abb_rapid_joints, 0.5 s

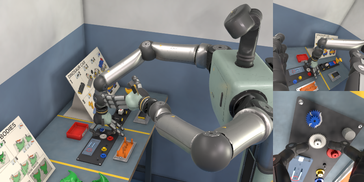R joints 86 35 -114 69 -65 6 -58, 603 -304 15, -2 -1 -100, -100 -8 2, 34, tips 0 -27 129, 23 102 129, 0 25 130, -23 99 133. L joints 116 51 -124 137 15 -26 -157, 515 -35 445, 57 -82 -7, -76 -56 33, 126, tips 0 76 145, 23 -74 147, 0 -74 147, -23 -74 147. Torso joints 763. Camera 527 1134 1118, -5 -86 -50, -100 5 2
T_ROB_R: MoveAbsJ [86.1,34.6,-113.8,69.0,-65.5,6.2,-58.5], vmax, fine, tool0;
T_ROB_R: g_MoveTo 34.5;
T_ROB_R: Set_thumb [0.0,-27.2,128.8];
T_ROB_R: Set_index [23.0,102.3,129.2];
T_ROB_R: Set_middle [0.0,25.0,130.4];
T_ROB_R: Set_ring [-23.0,98.8,132.5];
T_ROB_L: MoveAbsJ [115.8,50.8,-123.7,136.9,15.3,-26.3,-157.1], vmax, fine, tool0;
T_ROB_L: g_MoveTo 126.1;
T_ROB_L: Set_thumb [0.0,75.7,144.9];
T_ROB_L: Set_index [23.0,-74.1,146.5];
T_ROB_L: Set_middle [0.0,-74.1,146.5];
T_ROB_L: Set_ring [-23.0,-74.1,146.5];
Set_torso [763.4];

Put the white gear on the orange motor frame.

T_ROB_R: MoveAbsJ [85.1,34.1,-114.0,67.8,-64.6,6.1,-58.9], vmax, fine, tool0;
T_ROB_R: g_MoveTo 24.5;
T_ROB_R: Set_thumb [0.0,-22.2,128.8];
T_ROB_R: Set_middle [0.0,20.0,130.3];
T_ROB_R: Set_ring [-23.0,103.3,128.2];
